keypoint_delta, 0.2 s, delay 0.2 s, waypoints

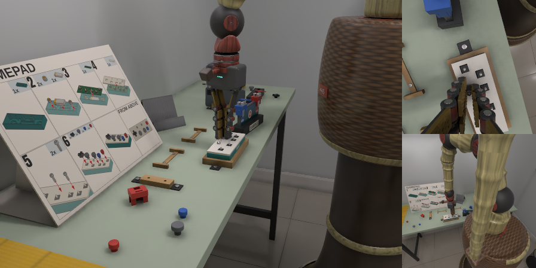R 64 332 910, 1 100 1, 80 0 -60, 7. Base. Camera 382, 0 35 94, 100 0 0

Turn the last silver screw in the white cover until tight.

R500500500494500506507500496 B500500500
